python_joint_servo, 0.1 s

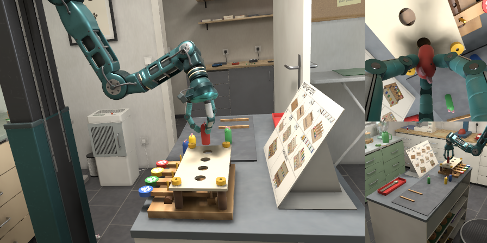R joints 0 16 100 -33 -92 -128, 499 -58 175, 2 1 -100, -49 87 0, 23, tips 0 -20 152, 17 10 152, -16 10 152. Torso joints 827. Base. Camera 612 -959 466, -19 94 -28, 98 17 -10
arm.servo_j([-0.001, 0.282, 1.741, -0.580, -1.609, -2.227])
arm.gripper.move(0.023)
arm.move_thumb(0.000, -0.020, 0.152)
arm.move_index(0.017, 0.010, 0.152)
arm.move_middle(-0.016, 0.010, 0.152)
torso.move(0.827)
base.move(0.000, 0.000, 0.000)

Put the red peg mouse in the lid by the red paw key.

arm.servo_j([0.011, 0.273, 1.685, -0.578, -1.540, -2.188])
arm.gripper.move(0.008)
arm.move_thumb(0.000, -0.012, 0.148)
arm.move_index(0.008, 0.003, 0.147)
arm.move_middle(-0.006, 0.003, 0.146)
base.move(0.000, 0.000, -0.001)
